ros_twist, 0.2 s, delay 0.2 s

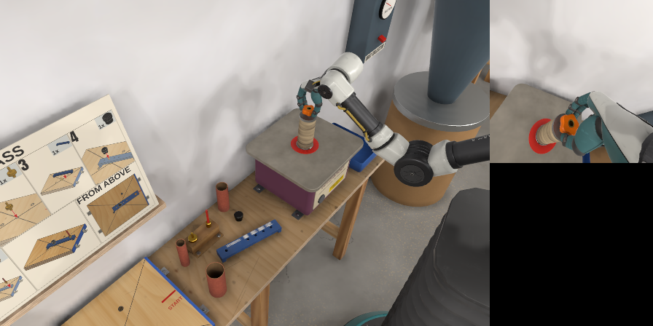R 606 -247 339, 0 1 -100, 90 -44 0, 33, tips 15 23 124, 25 71 126, 7 71 125, -10 40 59, -21 40 53. Base. Camera 242 673 1099, 39 -58 -72, -84 -54 -2

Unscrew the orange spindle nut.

twist: {linear: {x: 0.001, y: 0.002, z: 0.000}, angular: {x: -0.02, y: 0.00, z: 2.08}}
gripper: {position: 0.018}
thumb: {thumb_x: 0.000, thumb_y: 0.000, thumb_z: 0.000}
index: {index_x: 0.000, index_y: 0.000, index_z: 0.000}
middle: {middle_x: 0.000, middle_y: 0.000, middle_z: 0.000}
ring: {ring_x: 0.000, ring_y: 0.004, ring_z: -0.005}
little: {little_x: -0.001, little_y: 0.004, little_z: -0.005}
cmd_vel: {linear: {x: 0.000, y: 0.000}, angular: {z: 0.00}}
